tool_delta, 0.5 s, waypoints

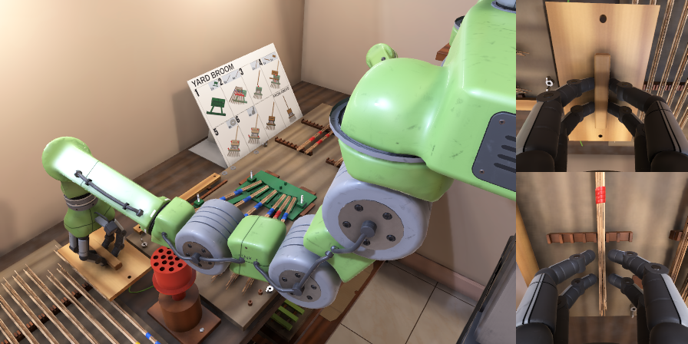R 363 695 1145, 0 100 0, -77 0 63, 15, tips 18 -16 146, 18 15 146, -18 15 146, -18 -15 147. L -353 654 584, 0 100 0, -64 0 -77, 12, tips 18 13 146, 18 -15 146, -18 -14 146, -18 13 146. Base. Camera 748, -1 60 80, 100 2 0

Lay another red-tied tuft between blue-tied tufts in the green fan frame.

R496500514500500500499t500500500i500500500m500500500r500499500 L500500499500500500489t500477488i499530485m499529485r499469482 B500500500
